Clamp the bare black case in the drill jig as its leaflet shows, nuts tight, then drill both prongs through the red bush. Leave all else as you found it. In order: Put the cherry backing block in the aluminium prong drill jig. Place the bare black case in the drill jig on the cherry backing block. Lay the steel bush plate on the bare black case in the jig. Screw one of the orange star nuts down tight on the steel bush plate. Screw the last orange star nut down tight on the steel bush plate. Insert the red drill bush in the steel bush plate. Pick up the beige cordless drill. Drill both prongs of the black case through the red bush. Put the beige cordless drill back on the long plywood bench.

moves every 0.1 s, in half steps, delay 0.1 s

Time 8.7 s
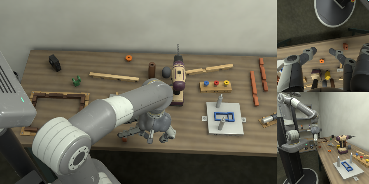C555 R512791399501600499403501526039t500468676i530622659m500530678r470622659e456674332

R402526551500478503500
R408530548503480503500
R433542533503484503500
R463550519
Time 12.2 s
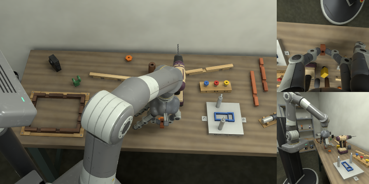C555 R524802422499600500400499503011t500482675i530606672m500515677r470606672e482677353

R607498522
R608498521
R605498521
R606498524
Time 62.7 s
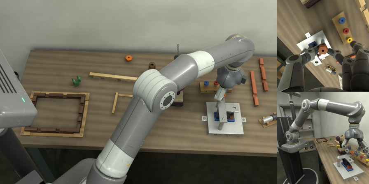C555 R584794450500600500554499584025t500474675i530594676m500523677r470595676e509703389

Rt500517494m500475490
R493496505t500506498m500491497
Rt500499500m500501500
R495496503t500498500m500502500
R495496503t500497500m500503500
R496494502t500497500m500503500
R500488500t500488500i500514493m500512500r500514493
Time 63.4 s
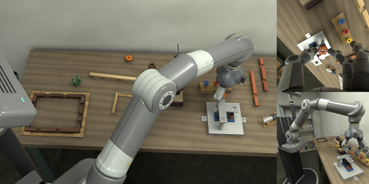C555 R583794450500600500555499584031t500472676i530594676m500526678r470595676e509702389

R499478502t500490500i500517491m500511500r500517491
R487464512500492500500i500521488m500508500r500517490
R471452528499484502500i500515490r500516489
R454446545499474502500i500512491r500513490
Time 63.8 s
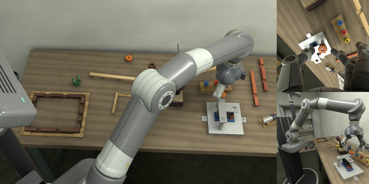C555 R582789452500600501553499585052t500462676i530611668m500537678r470610668e508701388

R444446557500466500500i500508493r500510492
R434448562500460500500
R429452566500456500500i500503497
R425460567500452500500
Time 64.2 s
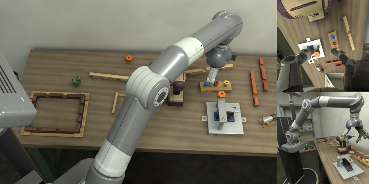C555 R570777464500600501530500595054t500461676i530623658m500537678r470623658e504701390

R422468568500448500500
R419476568500444500500
R418482567502442501500
R416488565500442503500
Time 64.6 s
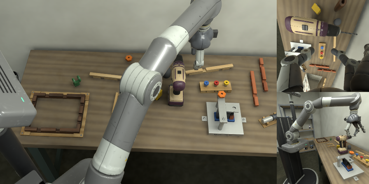C555 R552769479500600501490499599054t500461676i530624657m500537678r470624657e499702395

R415494564500442500500
R412504564500442500500
R410510563502442501500
R413520560502444501500
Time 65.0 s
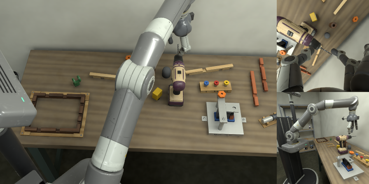C555 R536767492499600501451499587054t500461676i530624657m500537678r470624657e495707403

R413526557500446500500
R412536554500448500500
R415544551502450501500
R420552545502454501500
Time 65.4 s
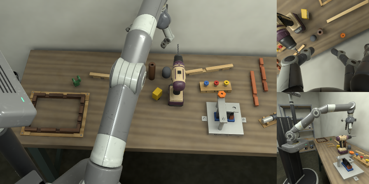C555 R513774506499600500416499554054t500461676i530624657m500537678r470624657e489715411

R423560542502458501500
R425570539503464500500
R433576533503470500500
R445576525502482501500
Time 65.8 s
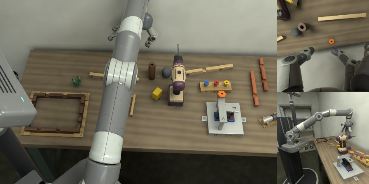C555 R495787516499600500403499524054t500461676i530624657m500537678r470624657e483723418

R458576519
R474568512
R486554507
R495530503
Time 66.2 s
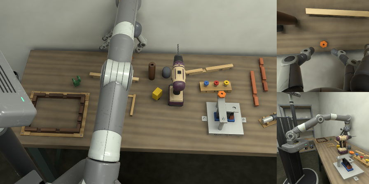C555 R486804520498600500401498516054t500461676i530624657m500537678r470624657e479729422

hold
R501498498
hold
R500504500t500504500m500496500
